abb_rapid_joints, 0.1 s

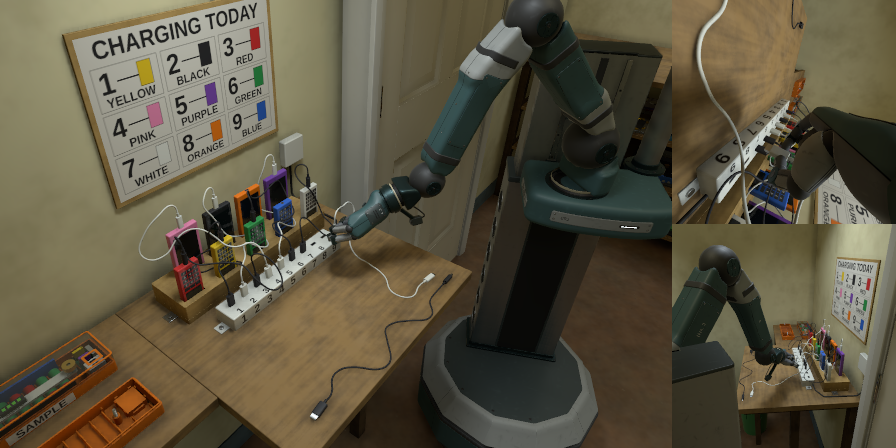R joints 64 32 126 -44 -70, 292 -531 91, -22 -83 -52, 97 -26 0, 4, tips 18 33 106, 18 59 108, 6 44 64. Torso joints 594. Base. Camera 1150 -323 749, -79 -18 -59, -23 97 0
MoveAbsJ [63.7,31.5,126.5,-43.6,-70.3], vmax, fine, tool0;
g_MoveTo 3.8;
Set_thumb [18.2,32.6,106.3];
Set_index [18.4,58.6,108.0];
Set_middle [6.4,44.1,63.7];
Set_torso [594.4];
Set_base [0.0,0.0,0.0];

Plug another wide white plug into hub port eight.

MoveAbsJ [64.8,32.5,124.0,-42.0,-70.3], vmax, fine, tool0;
g_MoveTo 0.0;
Set_thumb [18.1,33.9,105.3];
Set_index [19.2,54.0,105.9];
Set_middle [6.3,44.1,63.7];
